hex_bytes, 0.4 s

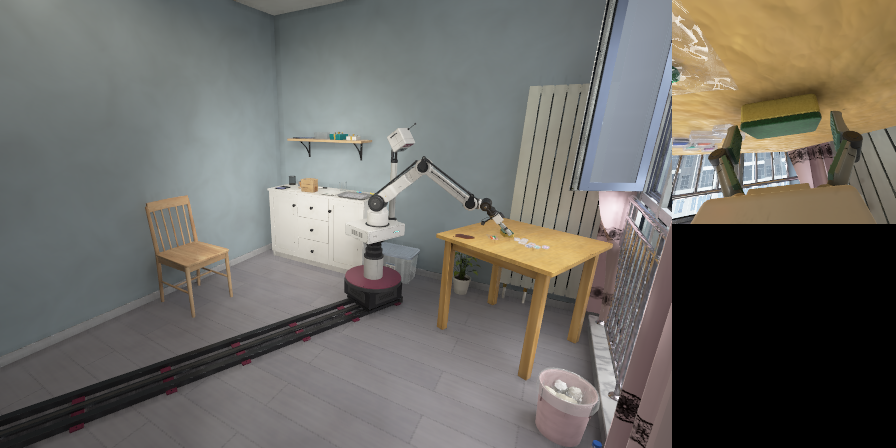R 1191 732 2254, 65 75 -11, 17 0 99, 118. Base. Camera 1507, 0 29 96, 100 0 0

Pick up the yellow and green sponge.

80080080080080080071D800800800
